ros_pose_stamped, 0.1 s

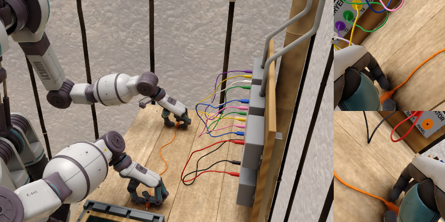R 498 -232 0, 4 -21 -98, 98 -17 7, 11, tips 23 37 132, 26 81 135, 8 54 93. L 602 247 0, 12 19 -97, -96 26 -7, 11, tips 24 -37 133, 26 -81 135, 8 -55 93. Base. Camera 572 -1038 872, -1 85 -52, 100 2 0
right_pose: {position: {x: 0.4983, y: -0.2325, z: 0.0002}, orientation: {x: 0.762, y: 0.639, z: -0.055, w: 0.094}}
right_gripper: {position: 0.0107}
right_thumb: {thumb_x: 0.0234, thumb_y: 0.0365, thumb_z: 0.1324}
right_index: {index_x: 0.0258, index_y: 0.0810, index_z: 0.1350}
right_middle: {middle_x: 0.0082, middle_y: 0.0543, middle_z: 0.0931}
left_pose: {position: {x: 0.6019, y: 0.2473, z: 0.0005}, orientation: {x: -0.606, y: 0.788, z: 0.038, w: 0.106}}
left_gripper: {position: 0.0107}
left_thumb: {thumb_x: 0.0244, thumb_y: -0.0367, thumb_z: 0.1326}
left_index: {index_x: 0.0258, index_y: -0.0810, index_z: 0.1351}
left_middle: {middle_x: 0.0085, middle_y: -0.0546, middle_z: 0.0928}
base: {forward: 0.0000, left: 0.0000, turn_left: 0.000}

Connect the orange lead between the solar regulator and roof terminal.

right_pose: {position: {x: 0.4984, y: -0.2336, z: -0.0026}, orientation: {x: 0.763, y: 0.637, z: -0.055, w: 0.095}}
right_gripper: {position: 0.0056}
right_thumb: {thumb_x: 0.0244, thumb_y: 0.0406, thumb_z: 0.1314}
right_index: {index_x: 0.0269, index_y: 0.0750, index_z: 0.1330}
right_middle: {middle_x: 0.0082, middle_y: 0.0543, middle_z: 0.0891}
left_pose: {position: {x: 0.6019, y: 0.2473, z: -0.0024}, orientation: {x: -0.606, y: 0.788, z: 0.039, w: 0.106}}
left_gripper: {position: 0.0111}
left_thumb: {thumb_x: 0.0234, thumb_y: -0.0357, thumb_z: 0.1336}
left_index: {index_x: 0.0258, index_y: -0.0807, index_z: 0.1353}
left_middle: {middle_x: 0.0084, middle_y: -0.0543, middle_z: 0.0926}
base: {forward: 0.0001, left: -0.0001, turn_left: 0.000}
